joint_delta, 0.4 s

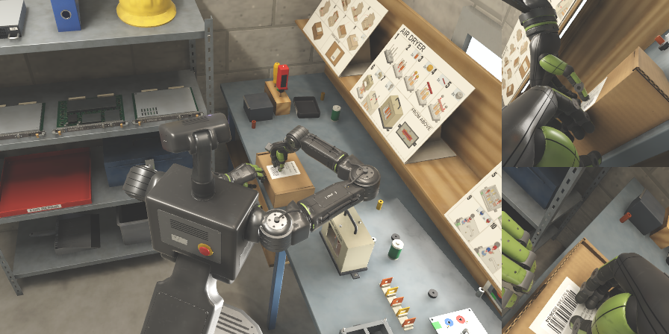R joints 100 39 -98 105 85 -56 22, 487 -72 936, -5 -6 -100, 68 73 -8, 14, tips 15 31 124, 21 60 125, 4 61 125, -13 63 122, -27 65 109. L joints 37 33 -71 136 -16 -63 53, 404 -23 899, 59 -28 -75, -58 50 -65, 22, tips 15 -28 124, 21 -65 125, 4 -65 125, -12 -66 122, -27 -68 110. Torso joints 354. Base. Camera -787 -448 2121, 69 27 -67, 39 -92 4

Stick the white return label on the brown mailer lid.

R512527502531509490501504t500500500i501505501m500503501r500501500l500500500 L500499500501500499499501t500500500r500500500 B500500500
